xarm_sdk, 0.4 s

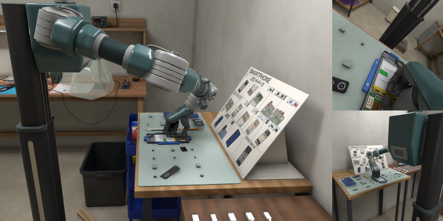R 432 -37 855, -2 -1 -100, -100 10 2, 0, tips 18 35 106, 19 55 108, 7 44 67, -10 41 59, -22 40 54. Base. Camera 308 -979 1306, 9 94 -33, 100 -8 2
arm.set_servo_cartesian([431.6, -37.4, 854.8, 178.9, -0.6, -95.6])
arm.set_gripper_position(0)
arm.move_thumb(17.8, 35.5, 106.0)
arm.move_index(19.1, 55.0, 107.7)
arm.move_middle(6.6, 44.4, 66.7)
arm.move_ring(-9.8, 41.3, 59.4)
arm.move_little(-21.5, 40.3, 53.7)
base.move(0.0, 0.0, 0.0)

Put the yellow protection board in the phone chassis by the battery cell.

arm.set_servo_cartesian([431.5, -37.4, 863.3, 178.9, -0.6, -95.6])
arm.set_gripper_position(47)
arm.move_thumb(17.8, 30.5, 105.8)
arm.move_index(17.4, 64.1, 107.6)
arm.move_middle(6.6, 44.4, 68.7)
arm.move_ring(-9.8, 41.3, 60.4)
arm.move_little(-21.0, 40.2, 54.5)
